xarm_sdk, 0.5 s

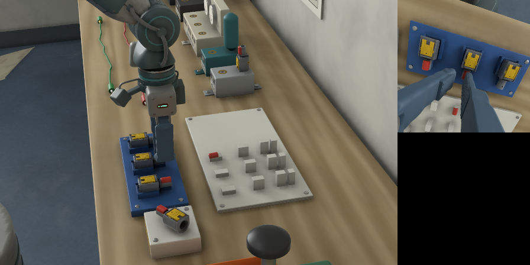R 432 154 49, -1 0 -100, -17 98 0, 16. Base. Camera 525 -847 681, -2 86 -51, 100 0 -5
arm.set_servo_cartesian([431.8, 153.6, 48.8, -179.8, -0.4, -170.0])
arm.set_gripper_position(155)
base.move(0.0, 0.0, 0.0)

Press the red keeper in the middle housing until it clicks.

arm.set_servo_cartesian([430.9, 153.2, 45.7, -179.8, -0.4, -170.0])
base.move(-0.1, 0.0, 0.0)
